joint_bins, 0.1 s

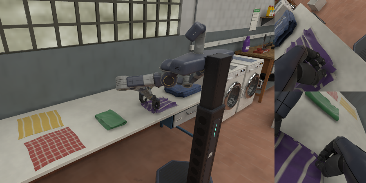R joints 14 50 -65 64 73 -63 -51, 511 43 831, 0 3 -100, 10 99 3, 0, tips 15 43 122, 16 58 125, 3 57 124, -12 52 122, -28 54 109. L joints 43 79 -121 103 98 -34 -48, 344 61 832, 0 2 -100, 11 99 2, 0, tips 18 -42 123, 27 -56 125, 4 -56 125, -13 -52 122, -27 -53 110. Torso joints 600. Base. Camera -675 1062 1611, 72 -57 -40, -62 -79 0

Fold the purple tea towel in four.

133 129 125 133 131 128 128 0 128 128 128 128 128 128 128 128 128 128 128 128 128 128 128 123 132 129 130 126 127 137 0 128 128 128 128 128 128 128 128 128 128 128 128 128 128 128 128 128 128 128
